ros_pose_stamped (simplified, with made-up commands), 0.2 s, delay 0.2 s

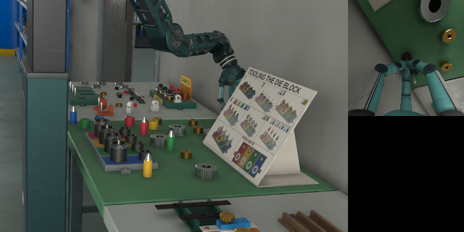R 540 198 877, 7 1 -100, -58 81 -3, 2, tips 0 -9 152, 8 5 152, -8 5 152. Base. Camera -256 -1562 1296, 31 92 -23, 95 -30 6
pose: {position: {x: 0.5402, y: 0.1982, z: 0.8770}, orientation: {x: -0.305, y: 0.952, z: -0.007, w: 0.034}}
gripper: {position: 0.0018}
thumb: {thumb_x: 0.0000, thumb_y: -0.0086, thumb_z: 0.1517}
index: {index_x: 0.0079, index_y: 0.0046, index_z: 0.1518}
middle: {middle_x: -0.0085, middle_y: 0.0049, middle_z: 0.1520}
base: {forward: 0.0000, left: 0.0000, turn_left: 0.000}

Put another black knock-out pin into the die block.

pose: {position: {x: 0.5152, y: 0.1622, z: 0.9252}, orientation: {x: -0.259, y: 0.965, z: -0.014, w: 0.025}}
gripper: {position: 0.0015}
thumb: {thumb_x: 0.0000, thumb_y: 0.0052, thumb_z: 0.1434}
index: {index_x: -0.0101, index_y: -0.0059, index_z: 0.1394}
middle: {middle_x: 0.0098, middle_y: -0.0057, middle_z: 0.1398}
base: {forward: -0.0001, left: 0.0000, turn_left: 0.000}
